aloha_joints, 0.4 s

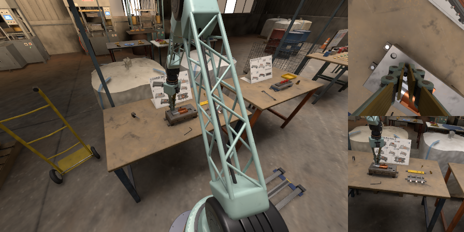R joints 12 45 97 0 38 -42, 827 -176 113, 0 0 -100, 49 -87 0, 8. Torso joints 189. Base. Camera 56 174 775, 67 -32 -67, -43 -90 0
[0.217, 0.787, 1.690, -0.001, 0.666, -0.727, 0.05, 0.189, 0.000, 0.000, 0.000]

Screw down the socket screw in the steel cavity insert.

[0.225, 0.787, 1.689, -0.001, 0.660, -0.101, 0.00, 0.189, 0.000, 0.000, 0.000]
